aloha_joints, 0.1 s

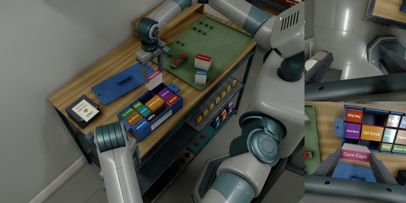R joints 102 23 -95 102 -79 88 -81, 571 -55 176, -1 0 -100, 36 93 -1, 78. L joints 117 82 -89 126 -70 110 -127, 391 450 271, 0 0 -100, 9 -100 0, 128. Torso joints 651. Base. Camera 116 669 1087, 34 -51 -79, -88 -47 -8
[2.037, 1.427, -1.554, 2.200, -1.225, 1.912, -2.224, 1.00, 1.773, 0.407, -1.655, 1.784, -1.385, 1.531, -1.407, 0.61, 0.651, 0.000, 0.000, 0.000]

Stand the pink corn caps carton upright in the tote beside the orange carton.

[2.041, 1.425, -1.552, 2.199, -1.221, 1.915, -2.221, 1.00, 1.762, 0.291, -1.656, 1.686, -1.392, 1.516, -1.410, 0.59, 0.650, 0.000, 0.000, 0.001]
